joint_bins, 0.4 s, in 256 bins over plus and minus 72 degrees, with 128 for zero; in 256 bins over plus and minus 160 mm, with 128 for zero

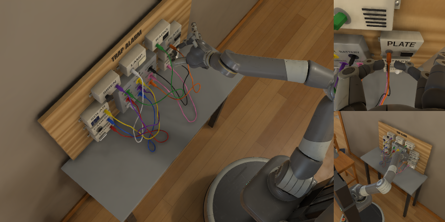R joints 74 48 99 108 -103 43 132, 749 -31 254, 85 9 -52, 11 -99 0, 22, tips 0 -24 158, 30 123 158, 0 21 160, -30 125 157. Torso joints 502. Base. Camera 234 574 1490, 26 -28 -92, -70 -71 3

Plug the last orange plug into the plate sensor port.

134 128 126 140 96 116 164 36 128 128 128 128 128 128 128 128 128 128 128 128 128 128 128 128
